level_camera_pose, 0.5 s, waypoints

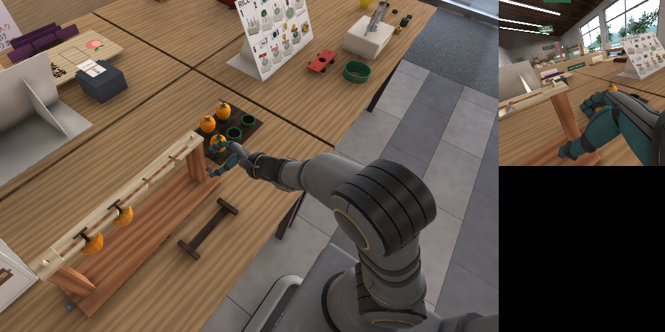R -55 615 441, -84 53 -6, -7 0 100, 68, tips 13 -1 105, 18 79 105, 3 79 105. Base. Camera 757, 5 82 57, 100 -6 0
R486654360416553494493500600068t500500500i500500500m500500500 B500500500

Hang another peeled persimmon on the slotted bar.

R497662398427557462453500588068t500499500
